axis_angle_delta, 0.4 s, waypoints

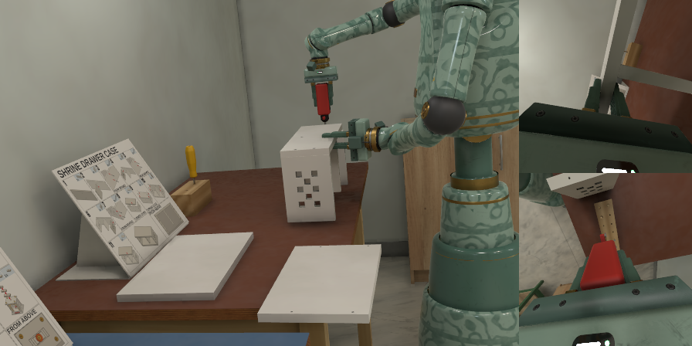R 418 -437 1066, 0 -1 -100, 100 -7 0, 42. L 394 -10 1004, 95 -31 1, 0 -3 -100, 17. Base. Camera 302 1728 1297, 16 -96 -21, -98 -14 -11

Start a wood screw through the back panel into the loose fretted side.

right position: 1.5 9.2 11.8; rotation: 0.36 0.93 -0.10 0.2; gripper: 3.2
left position: 0.0 0.0 0.4; rotation: 0.11 -0.99 0.02 1.2; gripper: 0.0
base: 0.0 0.0 0.0
